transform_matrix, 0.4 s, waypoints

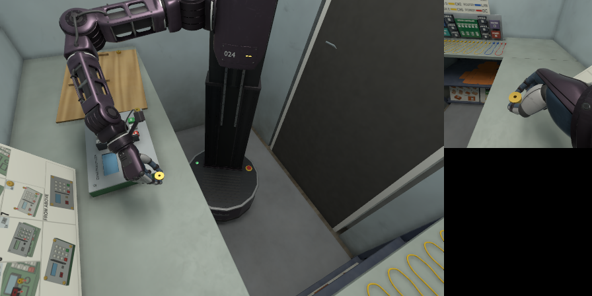R 504 -191 986, -14 59 -79, 97 23 -1, 10, tips 13 24 104, 13 56 105, 6 37 54, -9 36 48, -18 35 44. Base. Camera 810 -28 1501, -64 0 -77, -8 99 7
matrix: -0.178 0.974 -0.142 0.504 0.774 0.228 0.591 -0.191 0.608 -0.005 -0.794 0.986; gripper: 0.010; thumb: 0.013 0.024 0.104; index: 0.013 0.056 0.105; middle: 0.006 0.037 0.054; ring: -0.009 0.036 0.048; little: -0.018 0.035 0.044
base: 0.000 0.000 0.000

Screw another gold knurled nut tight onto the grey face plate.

matrix: -0.319 0.913 -0.253 0.540 0.717 0.407 0.566 -0.194 0.620 -0.001 -0.785 0.926; gripper: 0.000; thumb: 0.014 0.032 0.102; index: 0.014 0.048 0.103; middle: 0.006 0.037 0.055; ring: -0.008 0.035 0.048; little: -0.018 0.034 0.044
base: 0.000 0.000 -0.001
